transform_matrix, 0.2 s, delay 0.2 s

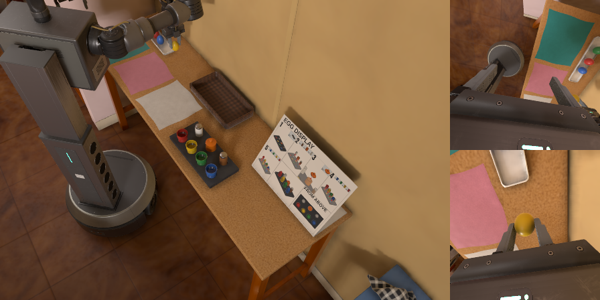R 533 -339 117, 1 0 -100, 70 -72 1, 38. L 401 105 350, 0 0 -100, 72 -70 0, 110. Camera -1042 -934 1486, 57 11 -82, 21 -98 1
right matrix: 0.717 0.697 0.007 0.533 0.697 -0.717 -0.002 -0.339 0.004 0.006 -1.000 0.117; gripper: 0.038
left matrix: 0.696 0.718 0.003 0.401 0.718 -0.696 0.000 0.105 0.002 0.002 -1.000 0.350; gripper: 0.110

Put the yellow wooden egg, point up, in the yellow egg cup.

right matrix: 0.717 0.697 0.003 0.465 0.697 -0.717 -0.002 -0.401 0.001 0.003 -1.000 0.121; gripper: 0.036
left matrix: 0.695 0.719 0.004 0.400 0.719 -0.695 0.000 0.106 0.003 0.003 -1.000 0.350
